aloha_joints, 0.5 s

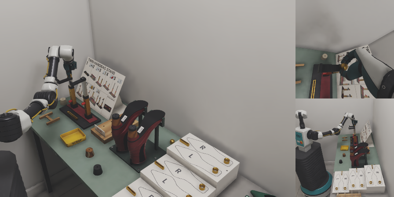R joints 80 22 56 17 -93 -11, 692 -427 259, -1 0 -100, 100 -2 -1, 20, tips 15 30 124, 24 63 125, 6 66 125, -10 41 57, -22 40 53. Torso joints 224. Base. Camera -993 -502 1076, 83 -21 -52, -25 -97 0
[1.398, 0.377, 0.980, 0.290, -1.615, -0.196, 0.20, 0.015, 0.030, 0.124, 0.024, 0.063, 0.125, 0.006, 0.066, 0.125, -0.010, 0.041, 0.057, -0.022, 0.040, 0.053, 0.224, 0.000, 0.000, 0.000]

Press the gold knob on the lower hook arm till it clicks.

[1.408, 0.375, 0.977, 0.286, -1.621, -0.196, 0.04, 0.017, 0.054, 0.115, 0.022, 0.051, 0.121, 0.005, 0.052, 0.119, -0.010, 0.043, 0.056, -0.022, 0.042, 0.051, 0.224, 0.000, 0.000, 0.000]
